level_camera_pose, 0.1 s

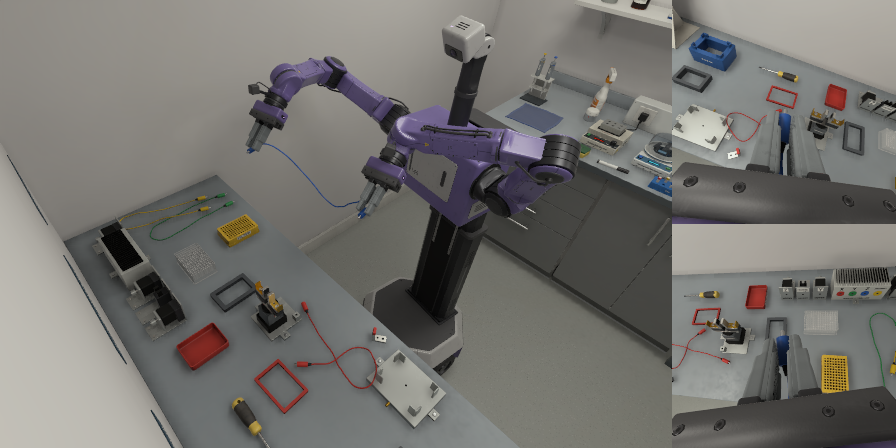R -220 660 1013, -43 67 -61, -81 0 58, 13. L 90 660 746, -47 59 -66, -81 0 58, 14. Base. Camera 1933, 2 69 72, 100 -3 0
R445665503457567439419500558013 L522665437453559434419500558014 B500500500

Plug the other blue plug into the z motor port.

R444666502457567440419500558000 L522665436453559435419500558000 B489500486
